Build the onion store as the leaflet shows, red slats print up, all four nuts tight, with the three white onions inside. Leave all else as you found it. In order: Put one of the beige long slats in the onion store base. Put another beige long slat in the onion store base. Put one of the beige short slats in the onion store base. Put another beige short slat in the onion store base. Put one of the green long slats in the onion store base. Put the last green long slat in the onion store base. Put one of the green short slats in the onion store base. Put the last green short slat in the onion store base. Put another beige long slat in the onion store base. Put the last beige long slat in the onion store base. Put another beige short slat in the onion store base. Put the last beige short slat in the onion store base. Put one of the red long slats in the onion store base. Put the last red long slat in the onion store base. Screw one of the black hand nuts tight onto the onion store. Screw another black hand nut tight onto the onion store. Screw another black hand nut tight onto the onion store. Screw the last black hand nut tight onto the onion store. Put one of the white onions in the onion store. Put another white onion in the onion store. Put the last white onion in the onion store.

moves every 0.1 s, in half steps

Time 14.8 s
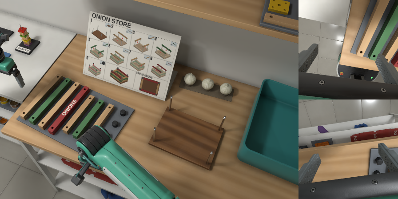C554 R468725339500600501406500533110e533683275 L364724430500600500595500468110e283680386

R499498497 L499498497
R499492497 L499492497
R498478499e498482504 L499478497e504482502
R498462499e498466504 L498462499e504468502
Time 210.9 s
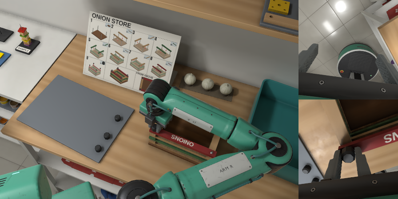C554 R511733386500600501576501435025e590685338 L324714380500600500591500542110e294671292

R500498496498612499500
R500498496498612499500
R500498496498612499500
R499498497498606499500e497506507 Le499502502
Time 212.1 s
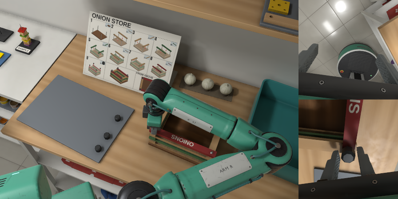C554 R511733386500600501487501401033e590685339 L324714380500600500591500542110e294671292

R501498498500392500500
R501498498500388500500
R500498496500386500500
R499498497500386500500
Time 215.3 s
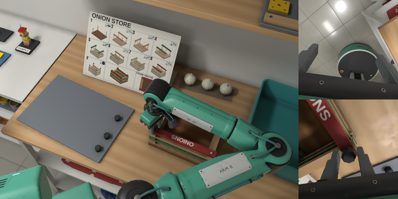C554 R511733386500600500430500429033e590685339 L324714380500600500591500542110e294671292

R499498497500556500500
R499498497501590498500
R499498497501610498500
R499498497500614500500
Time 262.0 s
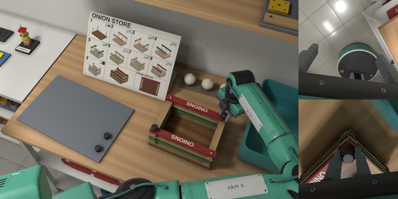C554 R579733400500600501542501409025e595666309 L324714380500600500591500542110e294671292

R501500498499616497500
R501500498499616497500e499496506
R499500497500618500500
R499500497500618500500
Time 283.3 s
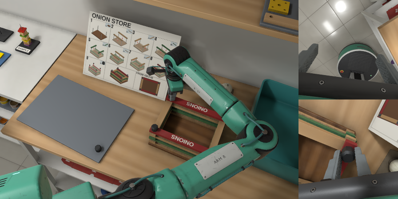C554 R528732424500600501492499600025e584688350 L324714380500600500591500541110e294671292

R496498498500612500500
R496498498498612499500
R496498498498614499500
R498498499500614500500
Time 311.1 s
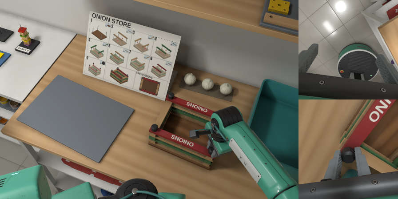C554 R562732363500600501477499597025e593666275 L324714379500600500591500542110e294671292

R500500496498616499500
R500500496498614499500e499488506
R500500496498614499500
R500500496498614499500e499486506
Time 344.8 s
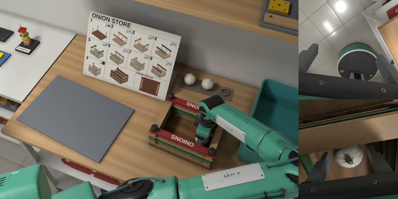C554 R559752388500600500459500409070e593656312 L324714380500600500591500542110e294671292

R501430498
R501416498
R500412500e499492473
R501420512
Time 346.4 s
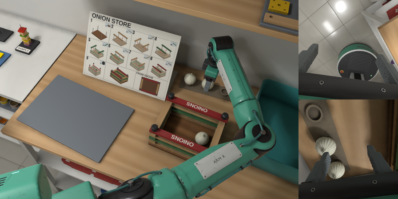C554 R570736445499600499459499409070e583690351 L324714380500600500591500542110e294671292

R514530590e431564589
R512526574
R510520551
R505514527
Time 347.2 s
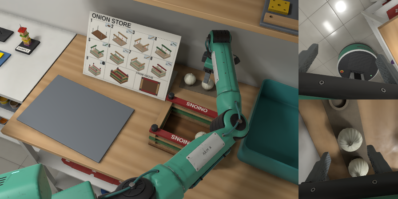C554 R572742460500600500459500409070e569700368 L324714379500600500591500542110e294671292

R499496497501500498500
hold
hold
hold
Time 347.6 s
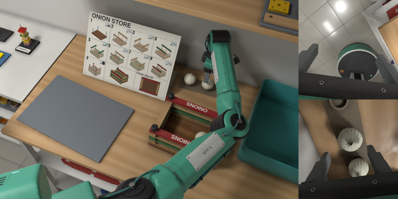C554 R572742460500600500459500409070e570700368 L324714380500600500591500542110e294671292

hold
hold
hold
hold
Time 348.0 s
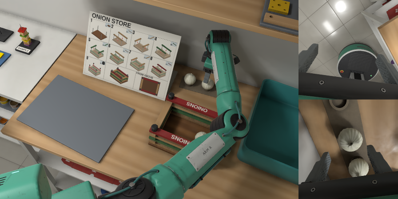C554 R572742460500600500459500409070e570700368 L324714380500600500591500542110e294671292

hold
hold
hold
hold
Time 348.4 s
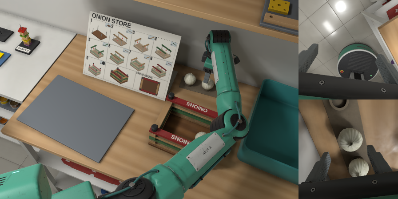C554 R572742460500600500459500409070e570700368 L324714380500600500591500542110e294671292

hold
hold
hold
hold
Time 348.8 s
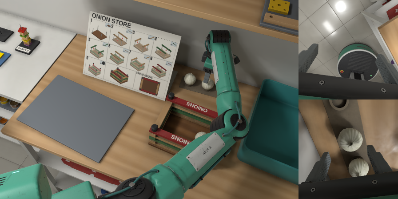C554 R572742460500600500459500409070e570700368 L324714380500600500591500542110e294671292

hold
R502508492
R503520488
R504530486
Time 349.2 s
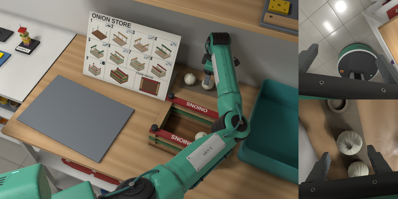C554 R573745459500600500459500409070e571700367 L324714380500600500591500542110e294671292

R504536486
R503538488
R501536494
R500530496
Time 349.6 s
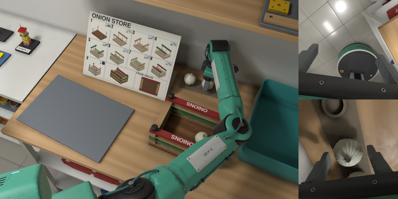C554 R574753458500600500459500409070e572702365 L324714380500600500591500542110e294671292

R499524497
R499512497
hold
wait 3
R499496497500500500497
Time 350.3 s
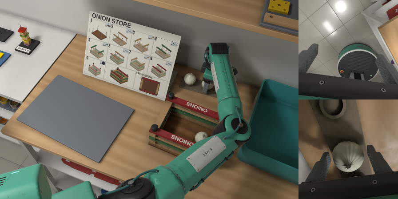C554 R574756458500600500459500409070e572703364 L324714380500600500591500542110e294671292

hold
hold
R499498497502500501497
hold
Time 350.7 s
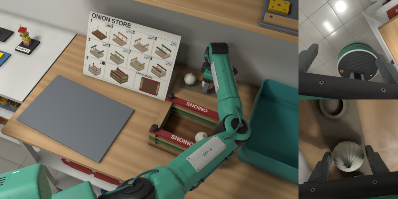C554 R574756458500600500459500409064e572703364 L324714380500600500591500542110e294671292

R500496496500500500497
hold
R497498497500500500497
R499498497
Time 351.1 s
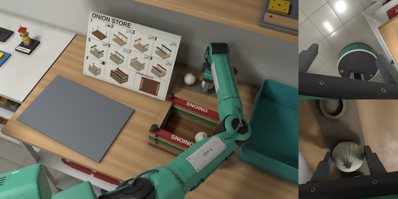C554 R574756458500600500459500409058e572703364 L324714380500600500591500542110e294671292

R499498497500500500497
hold
R499496497500500500497
hold
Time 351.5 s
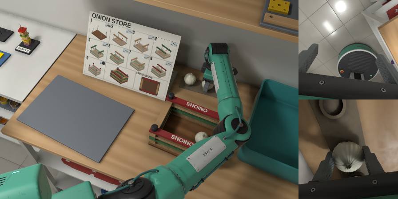C554 R574756458500600500459500409053e572703364 L324714380500600500591500542110e294671292

R499496497500500500497
hold
R497496497501500498497
R499486497
R500470496
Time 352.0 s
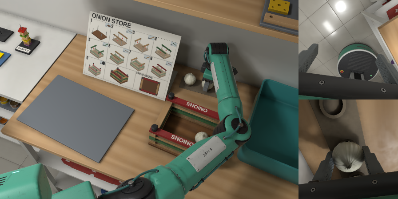C554 R574756458501600500459500409053e572703364 L324714380500600500591500542110e294671292

R496448489
R489426475
R481414454
R472416432
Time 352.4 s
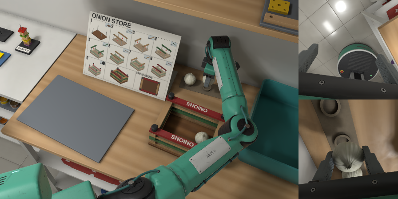C554 R572742453501600500459501409053e576698360 L324714380500600500591500542110e294671292

R466428416499500502500
R459438407
R455450400
R453462395
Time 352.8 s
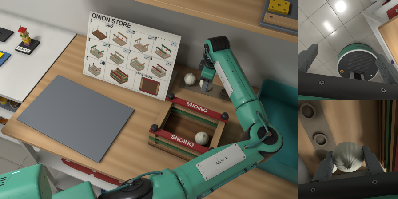C554 R564730435501600501459501409053e587683345 L324714380500600500591500542110e294671292

R452472393
R451480390e520428428
R451486390
R451492390
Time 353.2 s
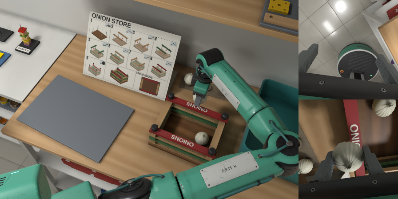C554 R555726416501600501460501409053e592666329 L324714379500600500591500542110e294671292

R455504396499502502500
R458520408
R468530430
R482536459
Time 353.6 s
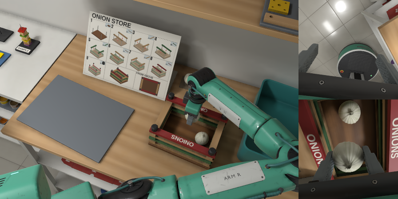C554 R546729395501600501459501409053e592657317 L324714379500600500591500542110e294671292

R492528483
R498514495
hold
hold
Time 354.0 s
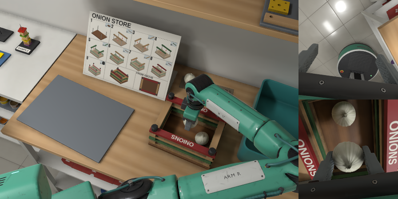C554 R545733394500600501459501409053e592656317 L324714380500600500591500542110e294671292

hold
R500514496
R499536497
R499560497
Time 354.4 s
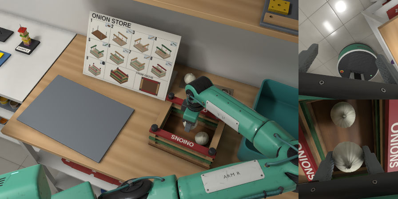C554 R545737393500600500459500409053e592657317 L324714379500600500591500542110e294671292

R501574498e501524527
R500570496
R499556497
R499538497500500500500
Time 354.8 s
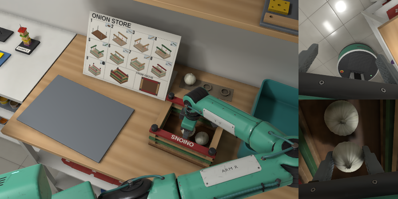C554 R545751394500600500459500409053e592660322 L324714380500600500591500542110e294671292

R499524497
R499508497
hold
hold
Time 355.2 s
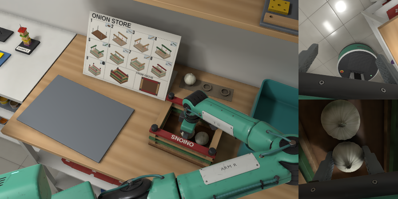C554 R545755394500600500459500409053e592661323 L324714380500600500591500542110e294671292

hold
R499498497500500500517
hold
hold
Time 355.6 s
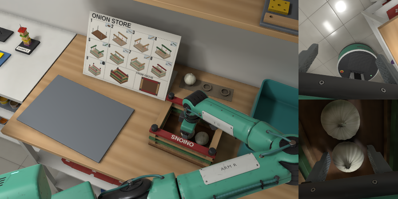C554 R545755394500600500459500409070e592661324 L324714380500600500591500542110e294671292

hold
R499496497
R499482497
R501464498
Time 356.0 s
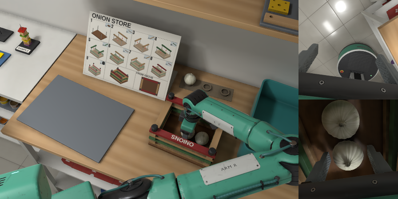C554 R545753394500600500459500409070e592661323 L324714380500600500591500542110e294671292

R501442498
R498424499
R498412499
R499412502e501496483
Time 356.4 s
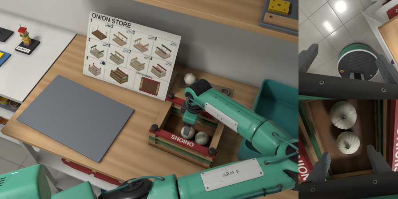C554 R545737394500600500459500409070e592657318 L324714379500600500591500542110e294671292

R502426519
R503444541
R506470569
R509492592
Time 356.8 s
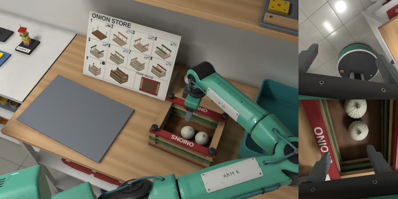C554 R546727404500600500459500409070e592661322 L324714379500600500591500542110e294671292

R510506603
R511508606
R512512604
R510514603
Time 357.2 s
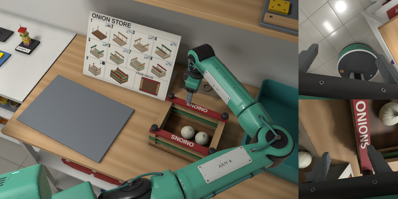C554 R548729424499600499459499409070e589678341 L324714380500600500591500542110e294671292

R510518603
R509522605503498497500
R508526603e434578586
R508528603e427556588
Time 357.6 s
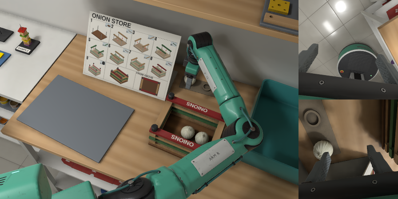C554 R551735448499600499459499409070e578697359 L324714380500600500591500541110e294671292

R509530596e424544580
R507530587e425532573
R505524562
R504518539
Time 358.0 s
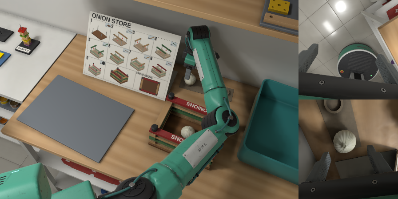C554 R552741464499600499459499409070e564703373 L324714380500600500591500542110e294671292

R503508517
hold
hold
hold
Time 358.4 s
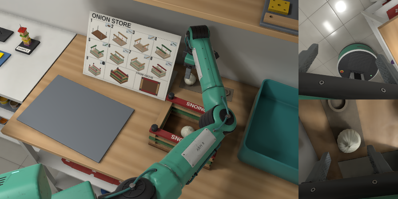C554 R552742466500600500459500409070e562703374 L324714379500600500591500542110e294671292

R500508496
R503520493
R504530491
R504536491
